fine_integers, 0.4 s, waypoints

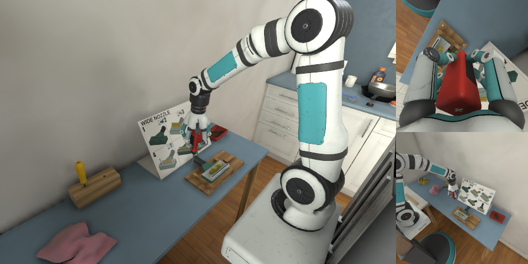R 506 -71 244, 2 1 -100, 98 -21 2, 39, tips 0 -30 145, 26 -9 144, 14 21 144, -15 22 144, -26 -8 144. Base. Camera 49 496 753, 52 -67 -53, -75 -65 8
50624,-7062,24410,24369,19705,309,3876,0,-3030,14499,2568,-896,14422,1439,2103,14383,-1490,2175,14392,-2591,-844,14406,0,0,0

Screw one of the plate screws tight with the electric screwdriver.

46002,-12524,22787,24747,19358,160,2400,0,-964,13441,-126,-271,12823,388,-32,13079,-369,-203,12990,87,-22,12846,11,6,0
